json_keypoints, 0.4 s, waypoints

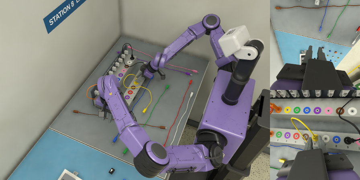R 547 -175 75, 55 14 -82, 25 -97 0, 21. L 519 238 232, 7 11 -99, -100 -2 -7, 21. Base. Camera 149 740 1149, 27 -59 -76, -91 -42 0
{"right": {"points": [480.3, -191.7, 173.3, 541.7, -154.9, 74.9, 551.7, -194.4, 74.8]}, "left": {"points": [510.7, 225.0, 350.8, 498.7, 237.9, 230.3, 539.4, 238.6, 233.3]}, "base": [0.0, 0.0, 0.000]}

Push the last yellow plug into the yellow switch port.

{"right": {"points": [463.1, -174.3, 251.4, 526.3, -147.3, 150.9, 519.6, -187.0, 144.3]}, "left": {"points": [510.3, 225.1, 350.9, 498.4, 238.0, 230.4, 539.1, 238.7, 233.4]}, "base": [-0.1, 0.0, 0.000]}
